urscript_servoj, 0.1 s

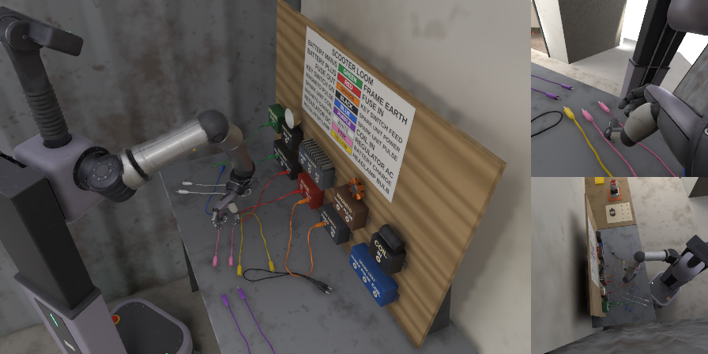R joints 118 32 4 94 145 81 55, 294 -331 81, -40 -48 -79, -81 58 5, 12, tips 14 22 90, 14 57 92, 5 37 63, -8 34 56. Torso joints 799. Base. Camera -410 -919 1062, 65 41 -65, 53 -85 0
servoj([2.0541, 0.5670, 0.0723, 1.6327, 2.5316, 1.4069, 0.9541])
rq_move(217)
set_thumb([0.014, 0.022, 0.090])
set_index([0.014, 0.057, 0.092])
set_middle([0.005, 0.037, 0.063])
set_ring([-0.008, 0.034, 0.056])
set_torso([0.799])
set_base([0.000, 0.000, 0.0000])

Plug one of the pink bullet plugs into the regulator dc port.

servoj([2.0305, 0.7802, 0.1049, 1.6632, 2.5782, 1.3481, 1.1076])
set_thumb([0.014, 0.022, 0.091])
